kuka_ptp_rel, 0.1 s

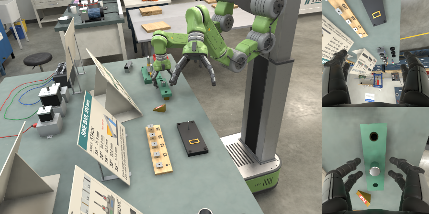R joints -22 8 57 42 127 138 -24, 538 -12 60, -1 -1 -100, -99 10 0, 66, tips 19 -41 146, 18 41 146, -18 40 146, -18 -41 146. L joints 14 8 53 85 88 149 55, 535 436 284, 30 57 -77, -88 47 0, 126, tips 18 74 147, 18 -74 147, -18 -74 147, -18 74 147. Torso joints 754. Base. Camera 851 1256 737, -18 -82 -54, -96 27 -8

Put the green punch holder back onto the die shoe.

R: PTP_REL {A1 0.05, A2 0.12, A3 -0.87, A4 0.29, A5 0.60, A6 -0.85, A7 0.55}
R: GRIP(66.0)
